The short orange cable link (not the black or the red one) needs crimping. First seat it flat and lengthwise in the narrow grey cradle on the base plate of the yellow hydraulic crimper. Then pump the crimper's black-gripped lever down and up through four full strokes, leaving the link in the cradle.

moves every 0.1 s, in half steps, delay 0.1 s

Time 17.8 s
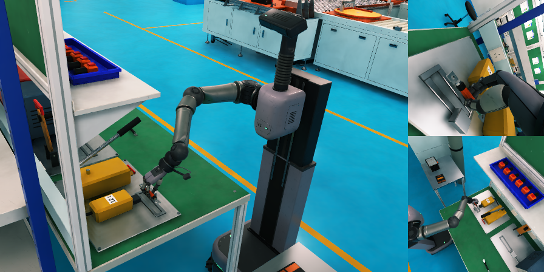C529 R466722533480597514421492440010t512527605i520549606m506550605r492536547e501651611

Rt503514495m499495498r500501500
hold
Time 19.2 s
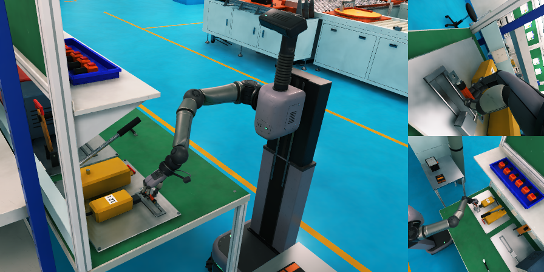C529 R466725532480597512421492439010t513527605i520550606m505550605r492537547e502653610

R503530501
R503524501
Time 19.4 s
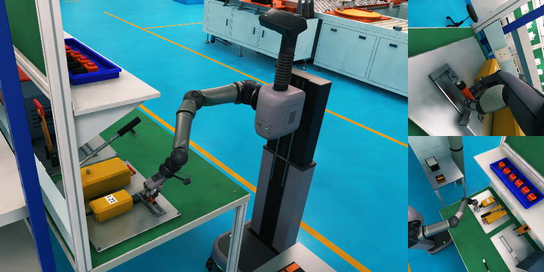C529 R466728532481597511422492438010t513527605i520550606m505550605r492537547e502654610

hold
hold
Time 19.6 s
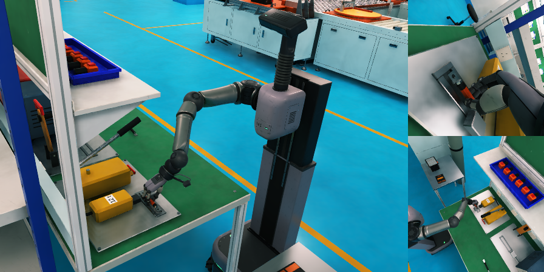C529 R466730532481597511422492438010t513527605i520550606m505550605r492537547e502656610

hold
hold
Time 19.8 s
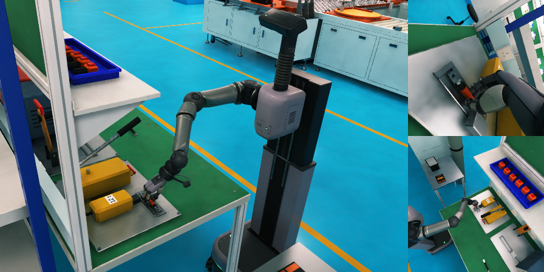C529 R466731532481597511422492438010t513527605i520550606m505550605r492537547e502656610

Rt501510497i499494498m500497499
Rt500503499i500498499m500499499
Rt500499500i500501500m500501500
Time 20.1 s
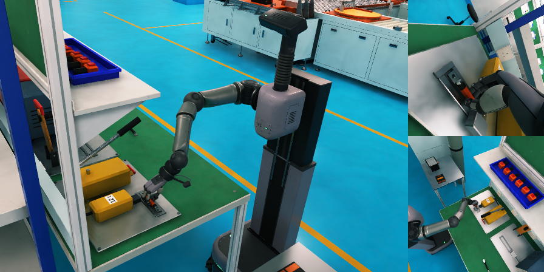C529 R466731532481597511422492438011t513527605i520550606m505550605r492537547e502656610

Rt500498500i500502500m500502500
Rt500497500i500503500m500503500
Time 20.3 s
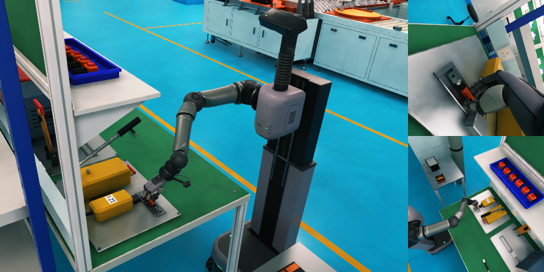C529 R466731532481597511422492438013t513526605i520550606m505551605r492537547e502656610

Rt500496500i500504500m500504500
Rt500495500i500506500m500504500r500498504
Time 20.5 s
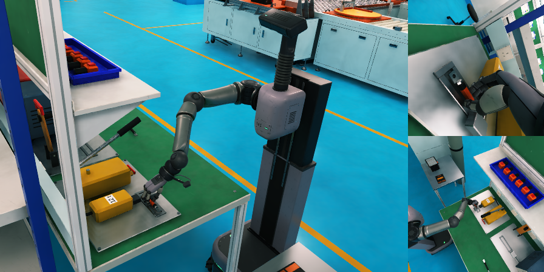C529 R466731532481597511422492438015t513525605i520552606m505553605r492537547e502656610

Rm500503500r500497505
Rr500498506
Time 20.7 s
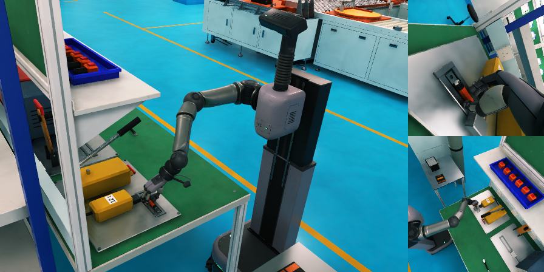C529 R466731532481597511422492438021t512522605i520555606m505555605r492536548e502656610

Rr500499505
Ri500500499m500501500
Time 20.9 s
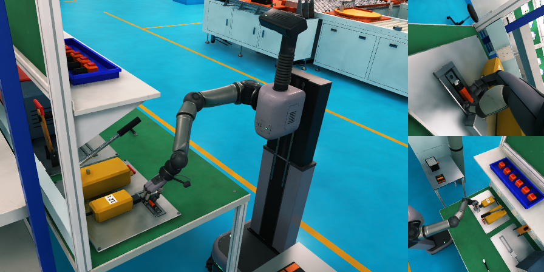C529 R466731532481597511422492438024t512520605i520558606m505557605r492534552e502656610

hold
hold
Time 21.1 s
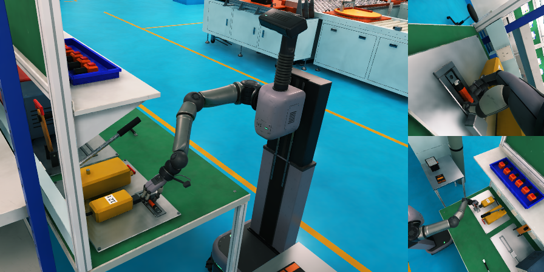C529 R466731532481597511422492438025t512520605i520557605m505557605r492534555e502656610

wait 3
R502474499t501499500
R503450501t501498500i500501500m500501500
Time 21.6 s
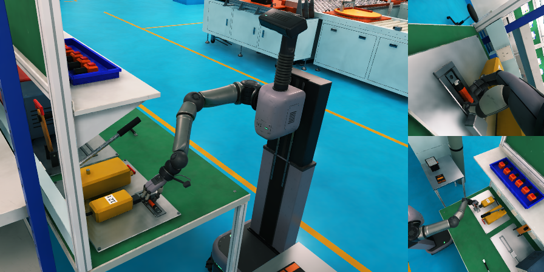C529 R466731532481597511422492438025t512520605i520558605m505558605r492534555e502656610

R501416506498500501500t500499500
R502394515497500502500e483444539
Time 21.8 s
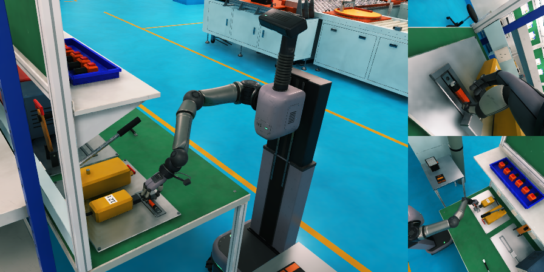C529 R466727532481597511422492438027t513519605i520558605m505558605r492534555e502655610

R502376531493502504500t500501500e479436560
R501368546490502506500
